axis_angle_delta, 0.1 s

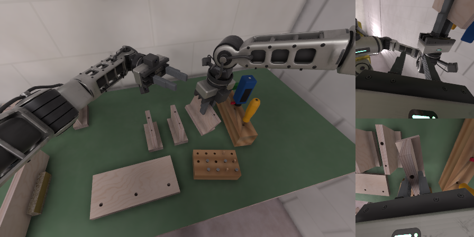R 481 -95 152, 4 11 -99, 52 -85 -8, 17. L 473 2 274, -58 -82 0, 82 -58 0, 42. Base. Head 0 50. Camera 117 0 535, 64 1 -77, 1 -100 0

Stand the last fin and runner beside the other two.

right position: 1.8 0.0 -2.0; rotation: -0.51 0.65 -0.56 9.9; gripper: 0.0
left position: 0.0 0.0 0.0; rotation: -0.90 0.40 0.17 0.2
base: 0.0 0.0 0.0
head: 0.1 0.0
